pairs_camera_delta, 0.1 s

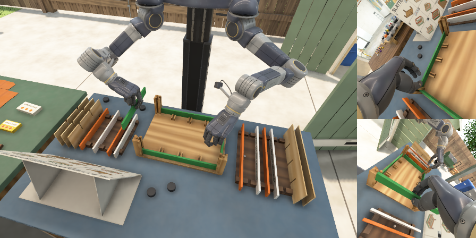R -185 -59 828, 9 73 67, 97 10 -24, 3, tips 15 38 123, 24 56 125, 6 57 125, -10 43 56, -22 41 51. L 131 80 751, -1 68 73, 77 -46 44, 14, tips 15 -33 124, 24 -61 125, 6 -61 125, -10 -40 66, -21 -39 59. Base. Camera 749, 1 -68 -73

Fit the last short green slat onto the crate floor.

R: position x=+39 y=+0 z=+7 rotation rx=-0.4 ry=-0.5 rz=+0.4 grip=-3 thumb thumb_x=+2 thumb_y=+17 thumb_z=-7 index index_x=-2 index_y=-8 index_z=-4 middle middle_x=-1 middle_y=-8 middle_z=-4 ring ring_x=+0 ring_y=+0 ring_z=+0 little little_x=+0 little_y=+0 little_z=+0 | L: position x=+32 y=+1 z=+5 rotation rx=-0.1 ry=+6.5 rz=+7.0 grip=+1 thumb thumb_x=-1 thumb_y=+0 thumb_z=+0 index index_x=+0 index_y=+0 index_z=+1 middle middle_x=+0 middle_y=+0 middle_z=+0 ring ring_x=+0 ring_y=+0 ring_z=+0 little little_x=+0 little_y=+0 little_z=+0 | base forward=+0 left=+0 turn_left=+0.0
